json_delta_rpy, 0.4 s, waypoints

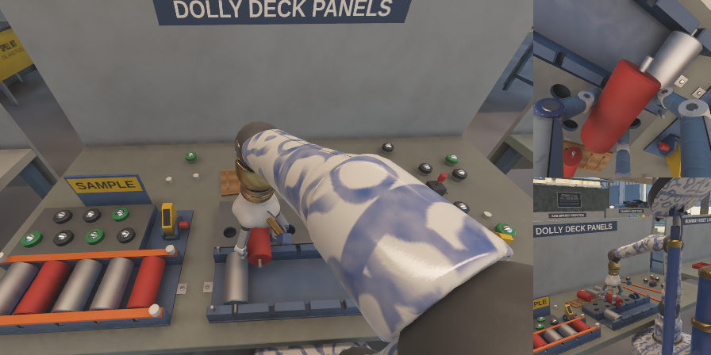R 330 159 945, 1 6 -100, -2 100 6, 61, tips 0 -37 147, 33 21 147, -33 21 147. Base. Camera 22 147 1417, 73 -3 -69, -5 -100 0

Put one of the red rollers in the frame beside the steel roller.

{"arm": {"position": {"x": -63.0, "y": -19.4, "z": -9.3}, "rotation": {"roll": 1.5, "pitch": 0.6, "yaw": -0.9}, "grip": 0.32, "thumb": {"thumb_x": 0.0, "thumb_y": 15.7, "thumb_z": -4.4}, "index": {"index_x": -4.9, "index_y": -10.2, "index_z": -2.0}, "middle": {"middle_x": 3.9, "middle_y": -9.9, "middle_z": -1.9}}}
